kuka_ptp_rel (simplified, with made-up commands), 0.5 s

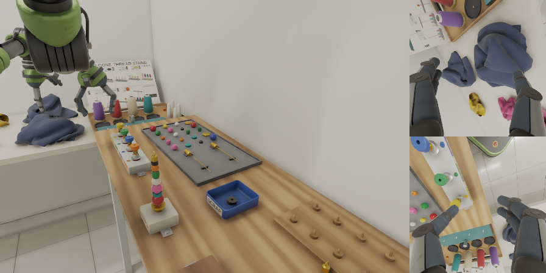R joints -51 26 69 -40 -101 -83, 465 146 144, 0 0 -100, -63 77 0, 70, tips 0 -44 145, 12 43 146, -12 43 147. L joints 28 8 94 -6 -108 -8, 520 467 148, 49 27 -83, -80 -25 -55, 126, tips 0 75 145, 12 -74 147, -12 -74 147. Torso joints 812. Base. Camera -157 -542 419, 84 37 -40, 41 -91 1

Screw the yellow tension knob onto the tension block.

R: PTP_REL {A1 -3.65, A2 -3.03, A3 6.09, A4 -0.22, A5 4.11, A6 -9.52}
R: GRIP(70.0)
